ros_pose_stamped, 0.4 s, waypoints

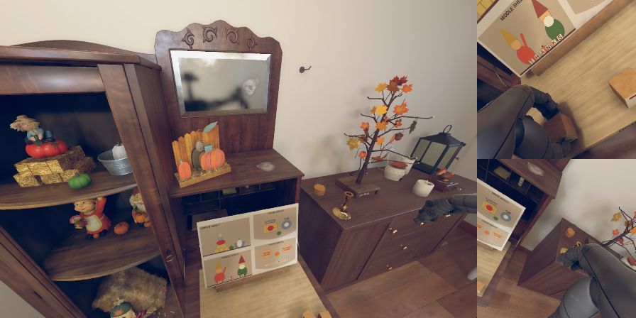R 312 -398 487, 0 0 -100, 99 14 0, 96, tips 15 -12 123, 21 106 124, 4 106 125, -13 107 122, -28 104 102. L 246 41 36, 0 0 -100, -95 -32 0, 29, tips 15 -25 124, 23 -69 125, 7 -70 125, -10 -40 61, -21 -40 55. Base. Camera 81 4 767, 89 6 -44, 7 -100 0
right_pose: {position: {x: 0.3123, y: -0.3984, z: 0.4869}, orientation: {x: -0.657, y: -0.754, z: -0.001, w: 0.001}}
right_gripper: {position: 0.0960}
right_thumb: {thumb_x: 0.0149, thumb_y: -0.0121, thumb_z: 0.1231}
right_index: {index_x: 0.0211, index_y: 0.1057, index_z: 0.1242}
right_middle: {middle_x: 0.0040, middle_y: 0.1063, middle_z: 0.1253}
right_ring: {ring_x: -0.0125, ring_y: 0.1067, ring_z: 0.1216}
right_little: {little_x: -0.0281, little_y: 0.1044, little_z: 0.1022}
left_pose: {position: {x: 0.2461, y: 0.0411, z: 0.0358}, orientation: {x: 0.812, y: -0.583, z: -0.001, w: 0.001}}
left_gripper: {position: 0.0295}
left_thumb: {thumb_x: 0.0150, thumb_y: -0.0249, thumb_z: 0.1240}
left_index: {index_x: 0.0233, index_y: -0.0691, index_z: 0.1250}
left_middle: {middle_x: 0.0067, middle_y: -0.0696, middle_z: 0.1249}
left_ring: {ring_x: -0.0100, ring_y: -0.0403, ring_z: 0.0612}
left_little: {little_x: -0.0208, little_y: -0.0395, little_z: 0.0552}
base: {forward: 0.0000, left: 0.0000, turn_left: 0.000}

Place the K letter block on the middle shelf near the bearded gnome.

right_pose: {position: {x: 0.3121, y: -0.3986, z: 0.4869}, orientation: {x: -0.657, y: -0.754, z: -0.001, w: 0.002}}
left_pose: {position: {x: 0.2458, y: 0.0413, z: 0.0639}, orientation: {x: 0.812, y: -0.583, z: 0.000, w: 0.001}}
left_gripper: {position: 0.0149}
left_thumb: {thumb_x: 0.0160, thumb_y: -0.0373, thumb_z: 0.1212}
left_index: {index_x: 0.0225, index_y: -0.0626, index_z: 0.1235}
left_middle: {middle_x: 0.0064, middle_y: -0.0638, middle_z: 0.1231}
left_ring: {ring_x: -0.0100, ring_y: -0.0408, ring_z: 0.0578}
left_little: {little_x: -0.0212, little_y: -0.0405, little_z: 0.0523}
base: {forward: -0.0001, left: 0.0000, turn_left: 0.000}
